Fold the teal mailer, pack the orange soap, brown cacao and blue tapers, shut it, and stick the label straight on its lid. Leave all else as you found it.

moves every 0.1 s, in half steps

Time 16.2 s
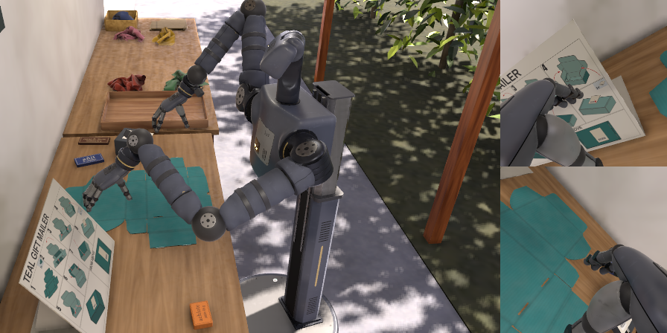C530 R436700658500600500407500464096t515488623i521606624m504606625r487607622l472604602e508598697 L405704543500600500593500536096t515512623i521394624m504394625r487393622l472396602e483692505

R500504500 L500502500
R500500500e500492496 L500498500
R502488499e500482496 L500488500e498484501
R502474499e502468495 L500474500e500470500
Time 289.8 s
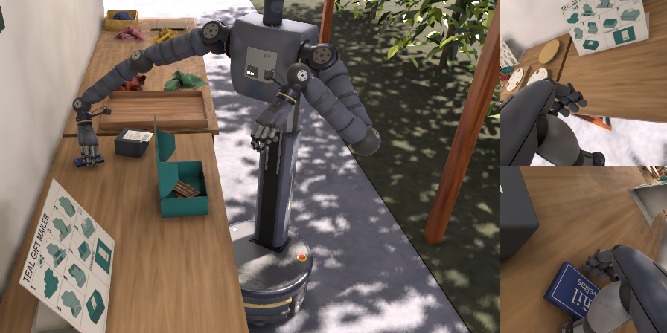C530 R348752679489599494550500414077t515501625i520593625m504592626r487593621l473594607e398659719 L521664572500600500571500571068t515495625i521412626m504412626r487411622l473410608e600667586

Rt500503500i501495500m500496499r500495500l500496501
Rt500504500i501494500r500494500l500496502
R498504501t500504500i501494501m500495500r500494500l500496501 L500502500
Rt500504500i500493501m500495501r500495500l500493501
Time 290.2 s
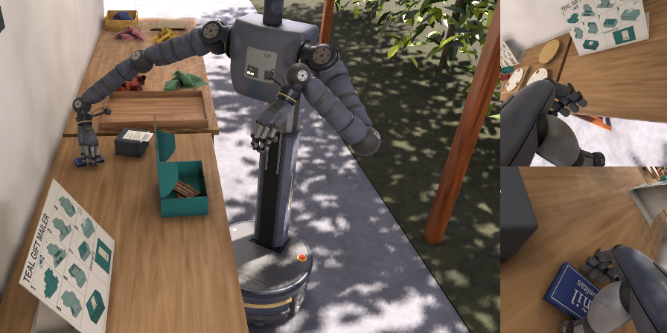C530 R348752679490599494550500414072t515503625i521592625m504589625r487588621l473590609e398659719 L521664572500600500571500571068t515495625i521412626m504412626r487411622l473410608e600667586

Rt500504500m500495500r500495500
R497504503t500504500i500495500m500495500r500495500l500495500
Rt500504500m500495500r500495500l500496500
Rt500504500i500495500m500495500r500495500l500496500
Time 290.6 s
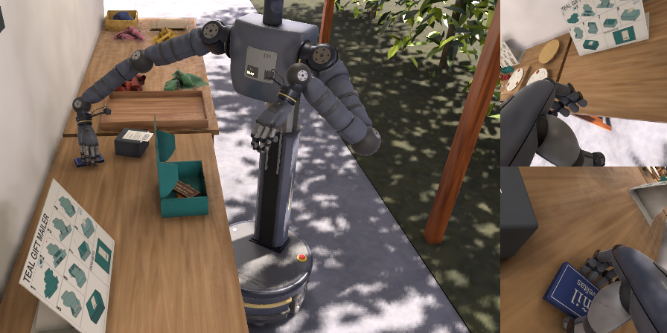C530 R348752679490599494551500414063t515508625i521589625m504582625r487582621l473583609e398659719 L521664572500600500571500571068t515495625i521412626m504412626r487411622l473410608e601667586

Rt500504500i500495500m500495500r500495500l500496500
Rt500499500m499500500r500495500l500496500
Ri501495500m500501500r500501500l500496500
Ri501494500r500501500l500496500 L498502501
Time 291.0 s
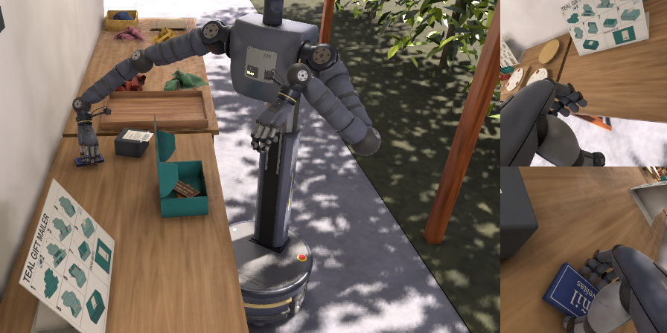C530 R348752679490599494551500414060t515508625i521587625m504580626r487577621l473577609e398659719 L521664572500600500571500571068t515495625i521412626m504412626r487411622l473410608e601667586

Rl500496500
Ri500494501l500496500 L500502500
Rl500496500
R498506501i500495500l500496500
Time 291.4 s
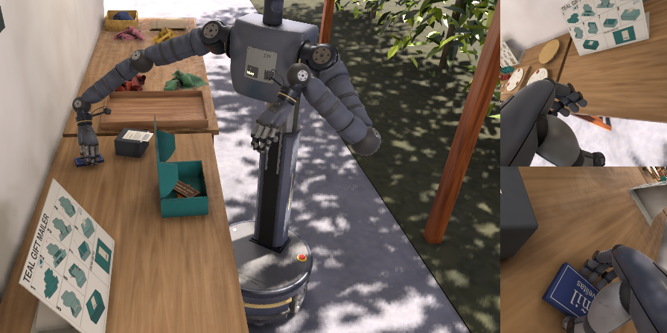C530 R348751679490599494551500414059t515508625i521584626m504581626r487578621l473572609e398659719 L521664572500600500571500571068t515495625i521412626m504412626r487411622l473410608e601667586

Ri500496500l500495500
Rl500495500
Ri500495500l500495500
Rl500495500
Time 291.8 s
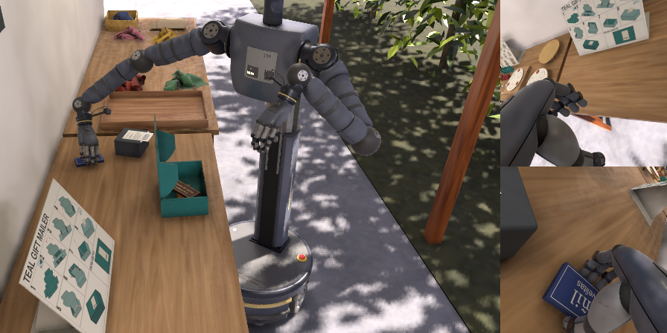C530 R348751679490599494551500414059t515508625i521583626m504581626r487578621l473565609e398659719 L521664572500600500571500571068t515495625i521412626m504412626r487411622l473410608e601667586

Rl500495500
Rl500495500
hold
hold
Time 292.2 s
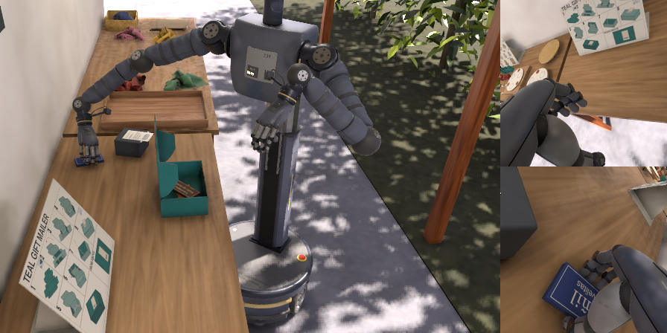C530 R348751678490599494551500414059t515508625i521583626m504581626r487578621l473559609e398659719 L521664572500600500571500571068t515495625i521412626m504412626r487411622l473410608e601667586

Rt500507500i500497500m500498500r500499500l500519500
Rt501516499i500493499m500495499r500498500
Rt501525496i500487498m500493498r500497500l500514499
R496504502m500492498
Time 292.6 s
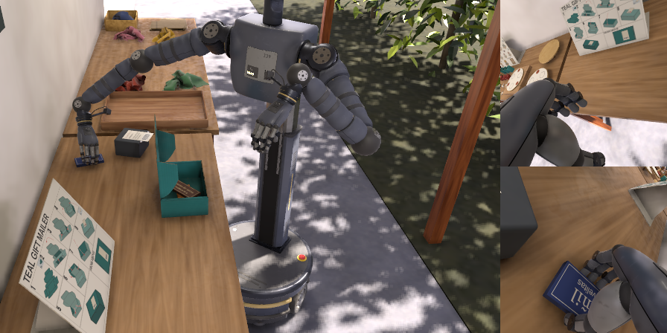C530 R348752679490599494551500414053t516513624i521581625m504580625r487578622l473577609e398659719 L521664572500600500571500571068t515495625i521412626m504412626r487411622l473410608e601667586

Rt500524496i500486499m500489498r501496499l500498500
R498502501t500523496i500485499e500500509
hold
hold
